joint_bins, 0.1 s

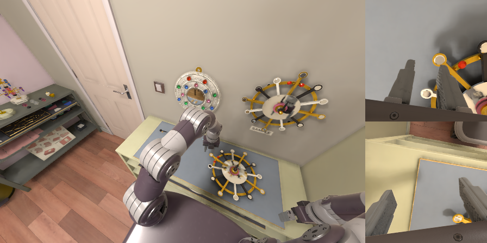R joints 41 18 29 115 1 17 -62, 292 -390 915, 0 0 -100, -34 94 0, 94. L joints -17 35 33 73 0 38 -147, 492 56 900, 1 0 -100, 28 -96 0, 34. Torso joints 731. Base. Camera 16 32 1609, 64 29 -71, 41 -91 0

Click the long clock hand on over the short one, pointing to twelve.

128 128 128 128 128 128 128 254 141 128 128 128 129 126 132 93 128 128 128 128
